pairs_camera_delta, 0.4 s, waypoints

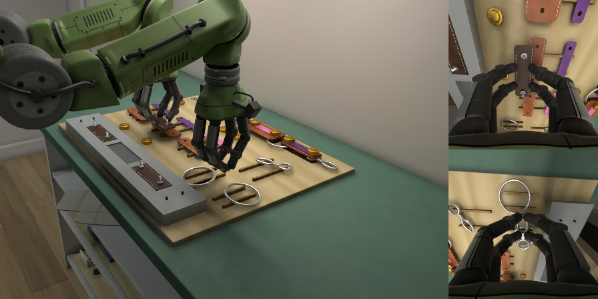R -6 20 795, -1 90 44, -76 27 -59, 1, tips 19 -8 146, 18 8 146, -18 8 146, -18 -11 147. L -158 -82 1037, -2 90 44, 79 -26 56, 16, tips 18 15 146, 18 -17 147, -18 -17 146, -18 18 146. Base. Camera 442, 2 -90 -43

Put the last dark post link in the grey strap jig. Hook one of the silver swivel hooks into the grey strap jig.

R: position x=-56 y=+16 z=-33 rotation rx=-0.2 ry=+2.4 rz=+1.4 grip=-1 thumb thumb_x=+0 thumb_y=+7 thumb_z=-3 index index_x=+0 index_y=-12 index_z=-6 middle middle_x=+0 middle_y=-11 middle_z=-5 ring ring_x=+0 ring_y=+13 ring_z=-6 | L: position x=-37 y=+43 z=-91 rotation rx=-0.1 ry=-1.7 rz=-0.7 grip=-15 thumb thumb_x=+0 thumb_y=-9 thumb_z=-4 index index_x=+0 index_y=+15 index_z=-6 middle middle_x=+0 middle_y=+12 middle_z=-5 ring ring_x=+0 ring_y=-13 ring_z=-5 | base forward=+0 left=+0 turn_left=+0.0
